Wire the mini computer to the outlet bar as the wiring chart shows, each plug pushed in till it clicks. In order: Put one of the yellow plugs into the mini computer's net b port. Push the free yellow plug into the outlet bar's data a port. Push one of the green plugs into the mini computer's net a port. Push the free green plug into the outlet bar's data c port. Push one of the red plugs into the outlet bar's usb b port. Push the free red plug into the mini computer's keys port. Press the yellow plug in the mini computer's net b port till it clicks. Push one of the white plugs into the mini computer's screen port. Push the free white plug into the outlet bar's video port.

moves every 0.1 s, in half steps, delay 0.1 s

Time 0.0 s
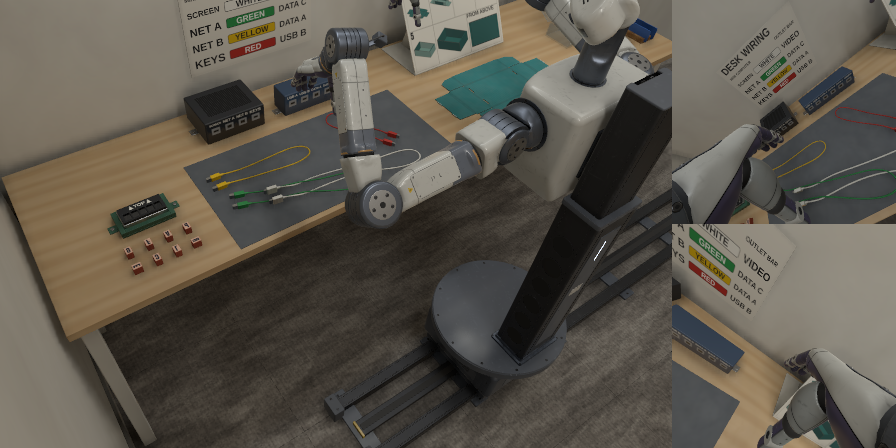C550 R554705629500600500443500582096t515488623i521606624m504606625r487607622l472604602e647679626 L497702521500600500557500418096t515512623i521394624m504394625r487393622l472396602e526711444

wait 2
Ri501500500r500489501l500498501
Ri502500500m501500500r500458494l502476507
Rm502500500r502436467l506446496
Rr503448447l507438468
Ri501500500r502476456l504462454
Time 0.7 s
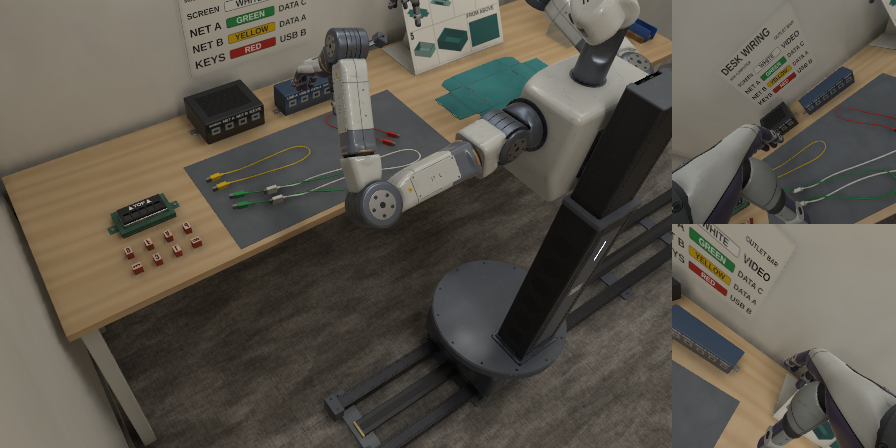C550 R554705629500600500443500582096t515488623i523605624m505606625r488551604l476564606e647679626 L497702521500600500557500418096t515512623i521394624m504394625r487393622l472396602e526711444

Rl502488462
Rl500500484
Rt500501500i500499500m500499500r500501495l501500494
Rt500505501i500492501m500495500
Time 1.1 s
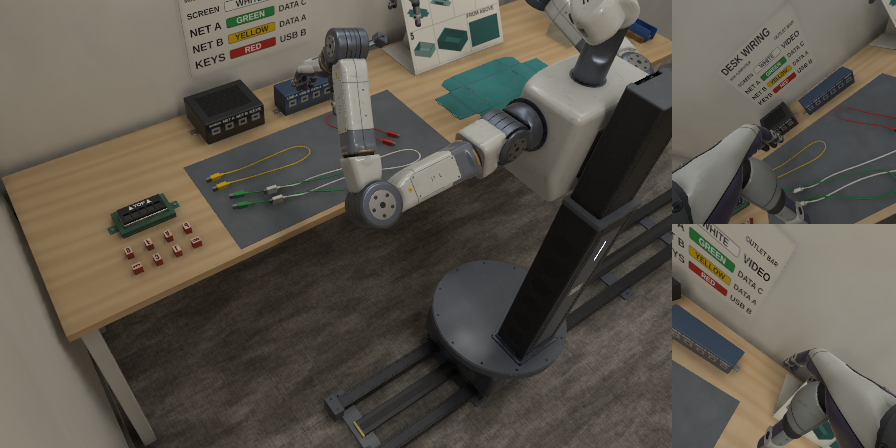C550 R554705629500600500443500582096t515488623i524605624m506606625r490540569l478538561e647679626 L497702521500600500557500418096t515512623i521394624m504394625r487393622l472396602e526711444

R500498500i500492501
R500496500t500508501i500493501m500495500r500500499
Rt500507501i500495500m500495500
Rt500506500i500495500m500495500
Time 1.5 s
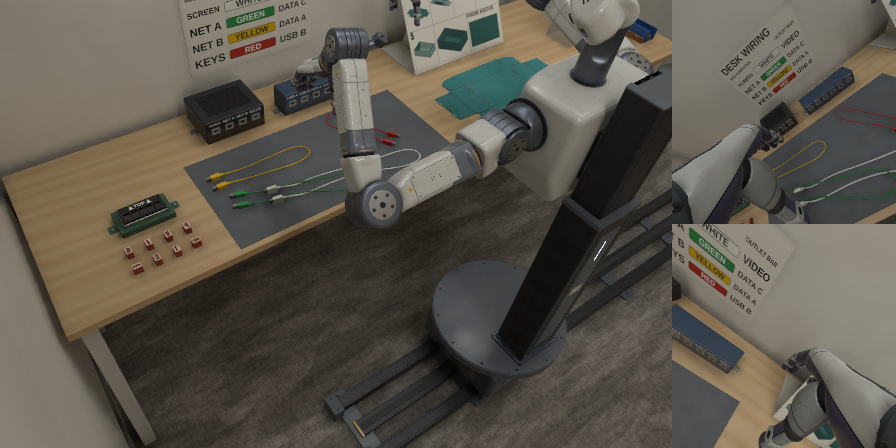C550 R554704629500600500443500582088t515495624i524597626m506601625r490540566l479539559e647679625 L497702521500600500557500418096t515512623i521394624m504394625r487393622l472396602e526711444

Rt500505500i500496500m501495500
Rt500504500i500496500m501495500
Rt500505500i500495500m500495500 B500502503
Rt500505500m500495500 B500506509
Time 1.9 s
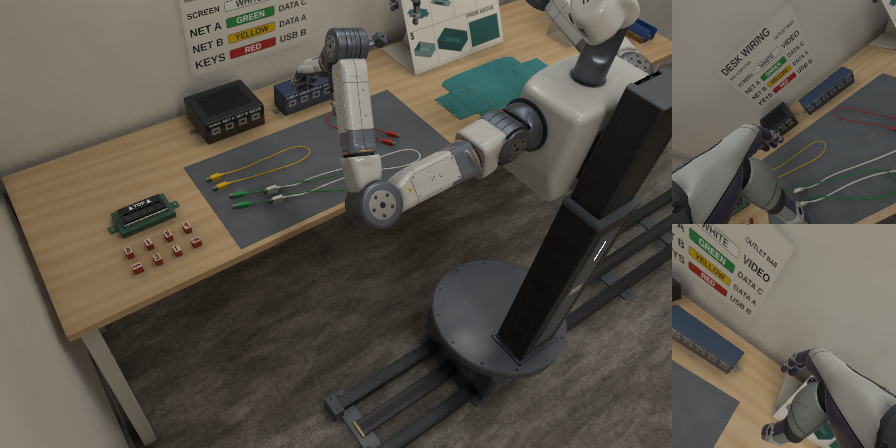C550 R553704629500600500442500582074t515502624i523590626m507593625r490540566l479539559e646679625 L497702520500600500558500418096t515512623i521394624m504394625r487393622l472396602e526711444

Rt500504500i500496500m500495500 B500511519
Rt500504500i500495500m500495500 B500517529
Rt500504500m500495500 B501523537
Rt500504500i500495500m500495500 B502529546
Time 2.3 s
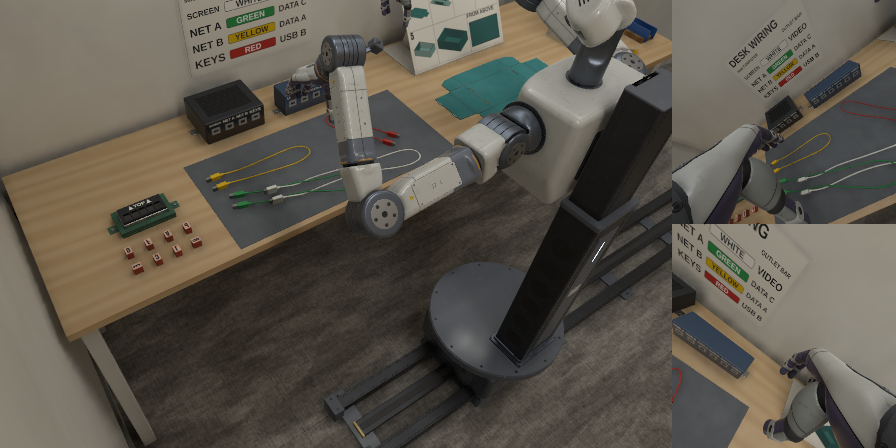C550 R541704619500600500437500578065t515506624i523585625m506588625r490540566l479539559e631679620 L492701507500600500563500422096t515512623i521394624m504394625r487393622l472396602e526711430

Rt500504500i500495500m500495500 B503534554
Rt500504500i500495500m500495500 B505539561
Rt500504500i500495500m500495500 B507543566
Rt500504500i500495500m500495500 B510547572
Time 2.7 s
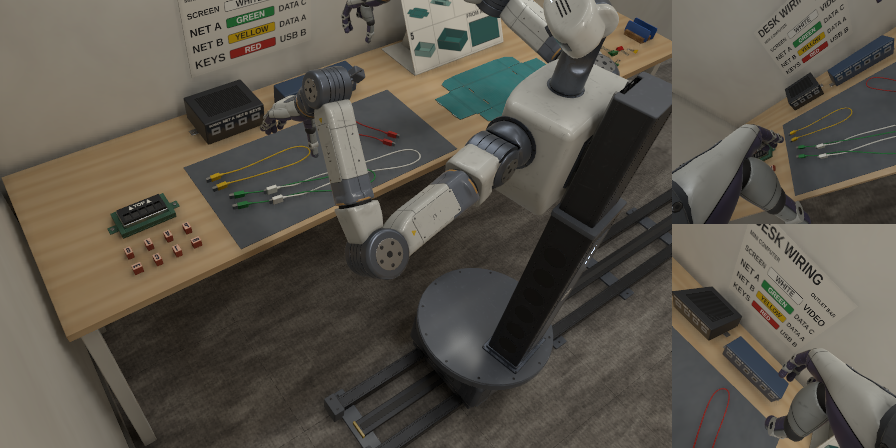C550 R511704591500600500425500566054t515511624i523579625m506582625r490540566l479539559e597679606 L481702472500600500575500434096t515512623i521394624m504394625r487393622l472396602e528711400

Rt500504500i500495500m500495500 B514550576
Rt500504500i500495500m500495500 B517551578
Rt500504500i500495500m500495500 B520550579
Rt500504500i500495500m500495500 B523550581
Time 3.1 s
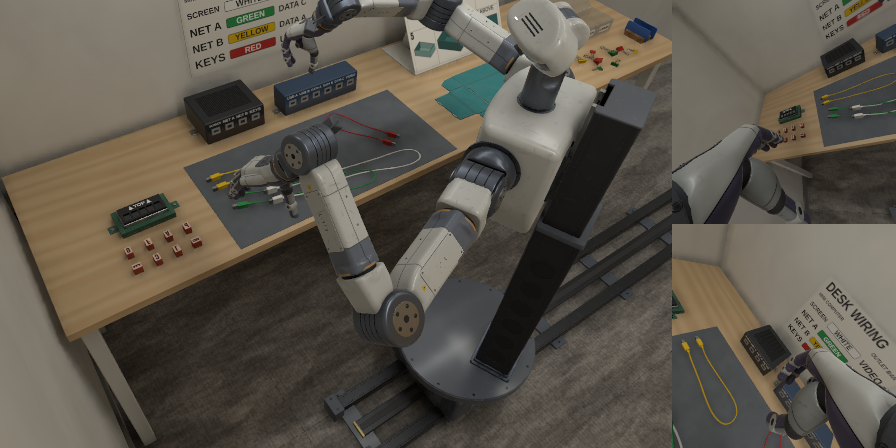C550 R469704540500600500410500544042t515516624i523572626m506575625r490540566l479539559e552679581 L472702417500600500590500456096t515512623i521394624m504394625r487393622l472396602e534711364

Rt500504500i500495500m500495500 B526548579
Rt500505500i500495500m500495500 B529544577
Rt500505500i500495500m500495500 B530541575
Rt500505500i500495500m500495500 B530538573
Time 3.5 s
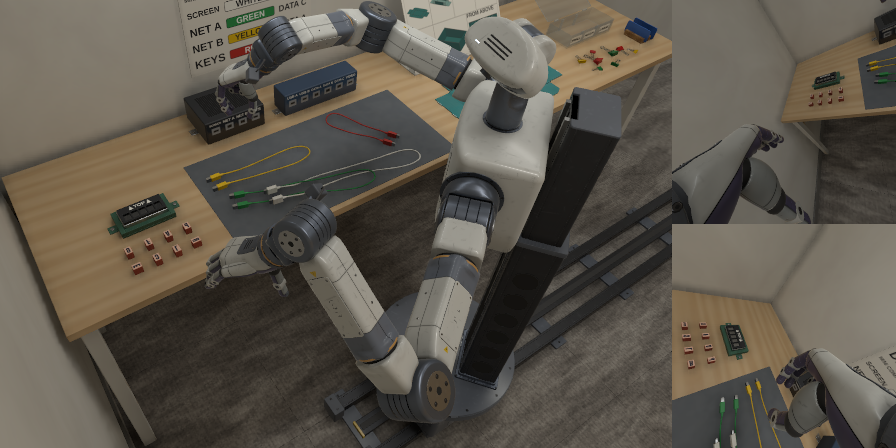C550 R443704496500600500403500525032t515521624i523567626m506570625r490540566l479539559e511679550 L471702377500600501597500476096t515512623i521394624m504394625r487393622l472396602e545711335

Rt500505500i500494500m500495500 B529532566
Rt500505500i500494500m500495500 B528527561
Rt500505500i500494500m500495500 B526522554
Rt500505500m500495500 B523518547
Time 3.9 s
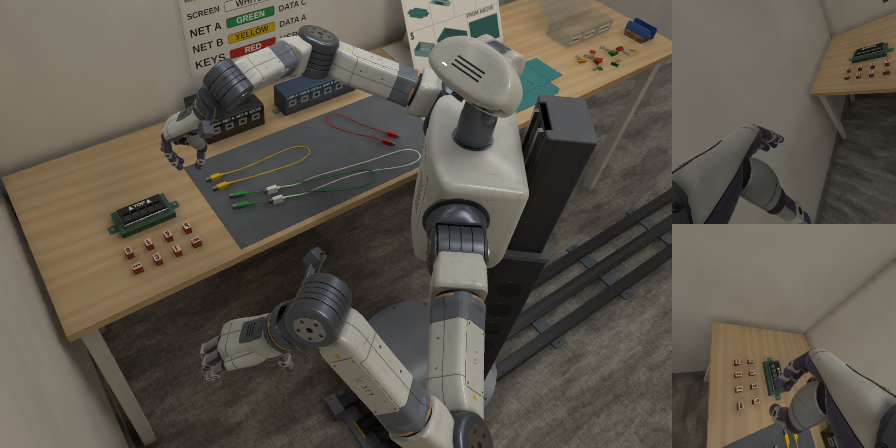C550 R426704454500600500400500505020t515527625i523560626m506563625r490540566l479539559e483679523 L477702343500600501600500495096t515512623i521394624m504394625r487393622l472396602e556711318

Rt500505500i500497500m500495500 B518514538
Rt500505500m500495500 B514510529
Rt500505500 B510507519
Rt500505500 B506504511
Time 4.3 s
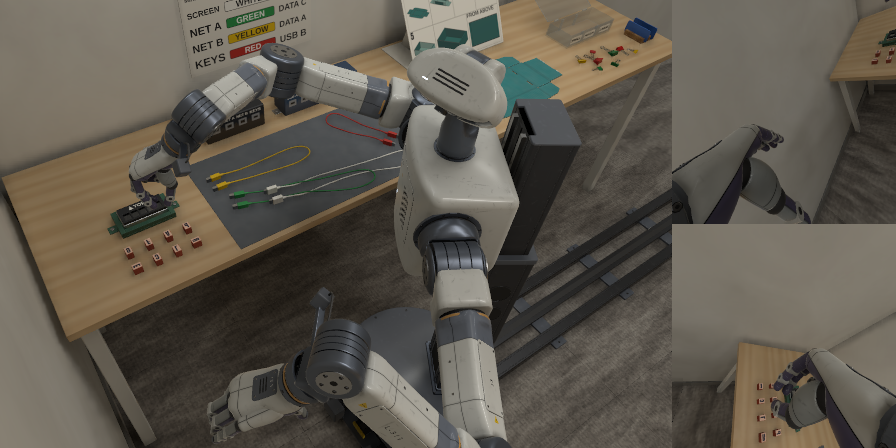C550 R419704432500600500400500494009t515533625i523556626m506557625r490540566l479539559e471679509 L482702327500600501600500506096t515512623i521394624m504394625r487393622l472396602e563711312

Rt500504499i500498499m500498499r500500499
Rt500503500i500500499m500500499
Ri500501500m500501500
hold
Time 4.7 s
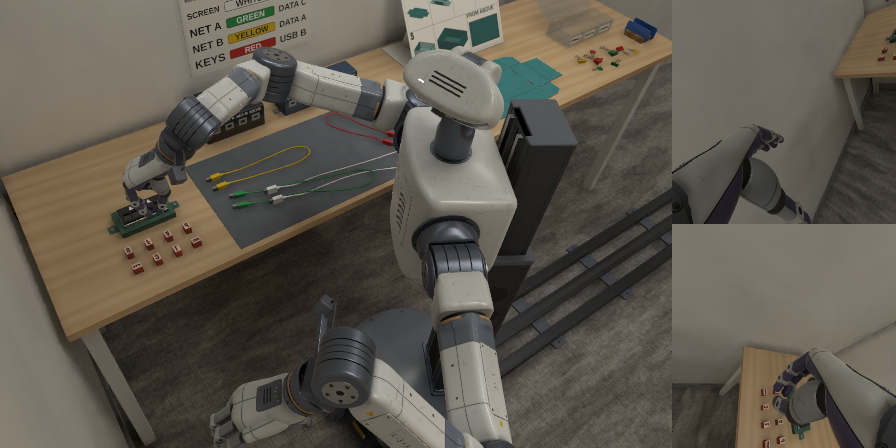C550 R419704430500600500400500493003t516537624i523555625m506556625r490540566l479539559e470679508 L483702326500600500600500507096t515512623i521394624m504394625r487393622l472396602e563711311

Rm500500501
hold
hold
hold
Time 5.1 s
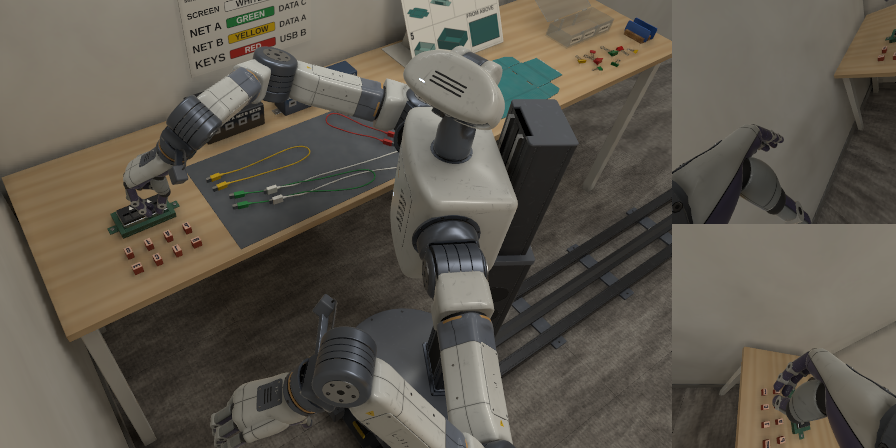C550 R419704430500600500400500493004t516538625i523557626m506556626r490540566l479539559e470679508 L483702326500600500600500507096t515512623i521394624m504394625r487393622l472396602e563711311

R500496500 L500496500
R500488500e500486500 L500488500e500486500
R500474500e500472500 L500474500e500474500
R500458500e500460500 L500460500e500460500
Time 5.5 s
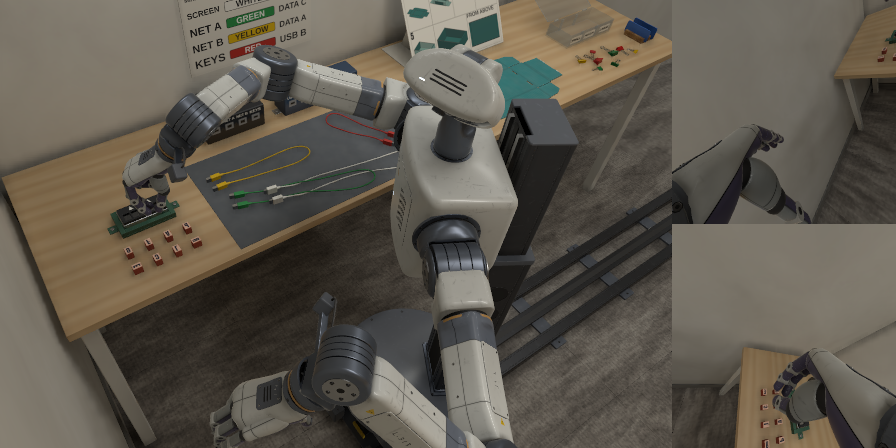C550 R419701430500600500400500493004t516538625i523557626m506556626r490540566l479539559e470676508 L483699326500600500600500507096t515512623i521394624m504394625r487393622l472396602e563708311

R502448500e500454498 L500448500e500450500
R502442500e502448498 L500442500e498444498
R500454500e502456500 L500454500e500454500
R498464500e500462500 L500464500e500464500
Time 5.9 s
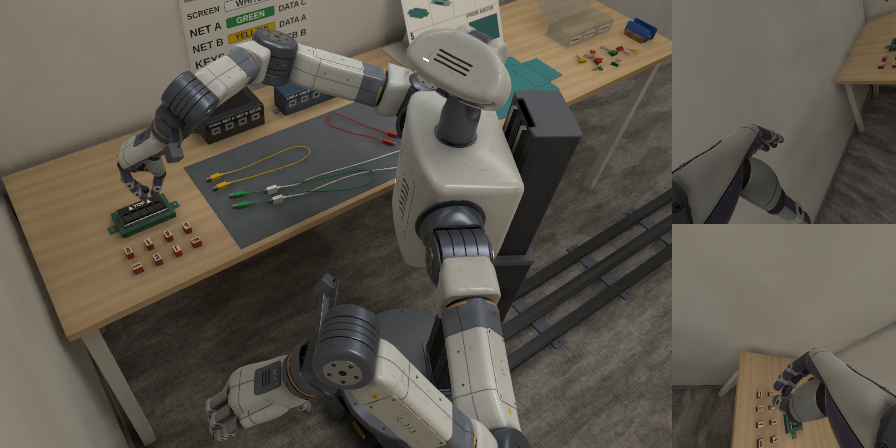C550 R419690430500600500400500493004t516538625i523557626m506556626r490540566l479539559e470666508 L483688326500600500600500507096t515512623i521394624m504394625r487393622l472396602e563697311

R498466500e500462500 L500464500e500464500
R500464500e500464500 L500464500e500464500
R500462500e500464500 L500464500e500464500
R500460500e500462500 L500462500e500462500
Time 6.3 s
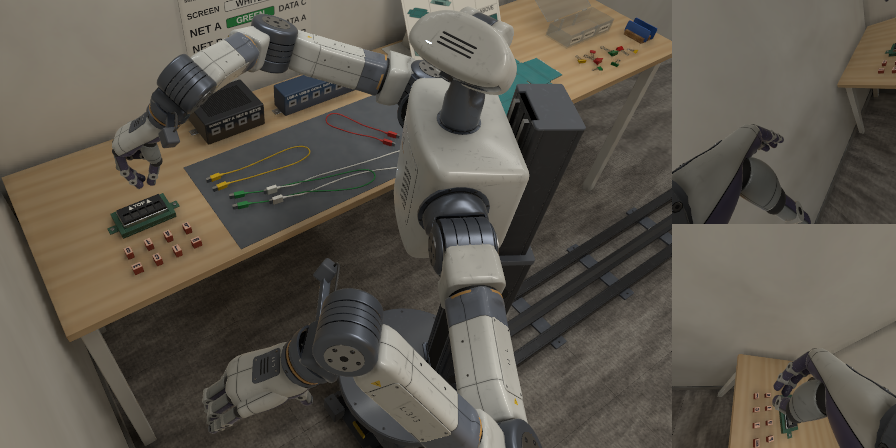C550 R419683430500600500400500493004t516538625i523557626m506556626r490540566l479539559e470658508 L483680326500600500600500507096t515512623i521394624m504394625r487393622l472396602e563690311

R500464500e500462500 L500462500e500462500
R500466500e500464500 L500464500e500464500
R500464500e500464500 L500464500e500464500
R500464500e498464500 L500466500e500466500
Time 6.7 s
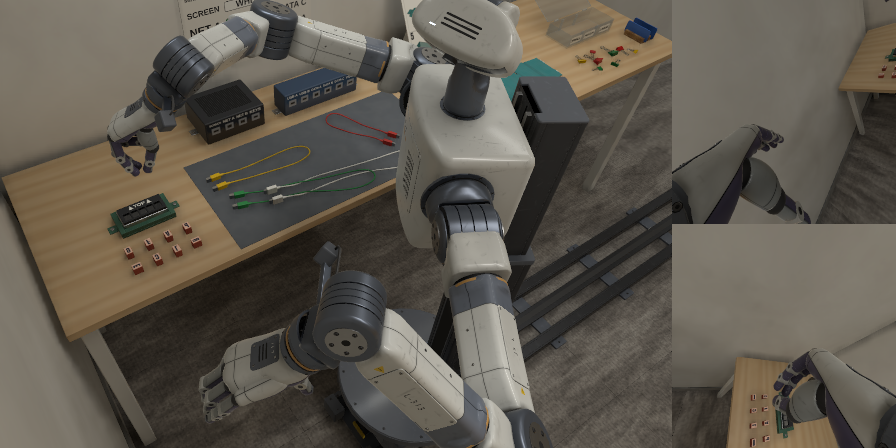C550 R419674430500600500400500493004t516538625i523557626m506556626r490540566l479539559e470650508 L483671326500600500600500507096t515512623i521394624m504394625r487393622l472396602e563682311

R500472500e498468504 L500474500e502472502
R500488500e498482504 L500488500
hold
hold
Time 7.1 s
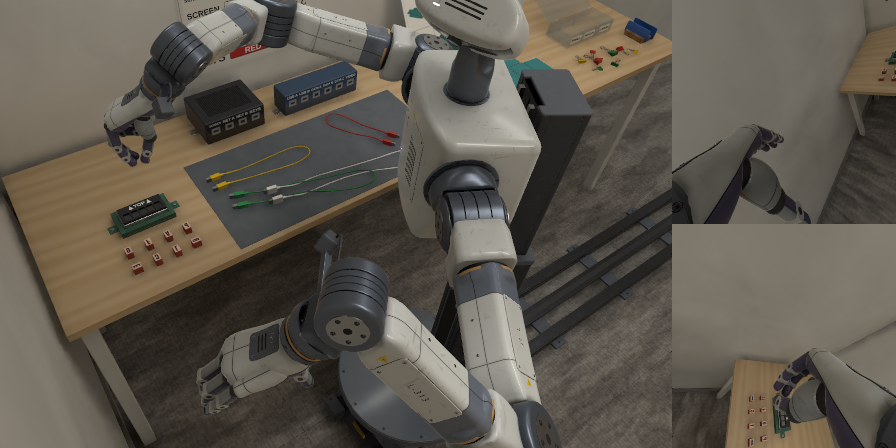C550 R419671430500600500400500493004t516538625i523557626m506556626r490540566l479539559e470646508 L483669326500600500600500507096t515512623i521394624m504394625r487393622l472396602e563678311

hold
hold
hold
hold
R498502502496504498500 L500498500
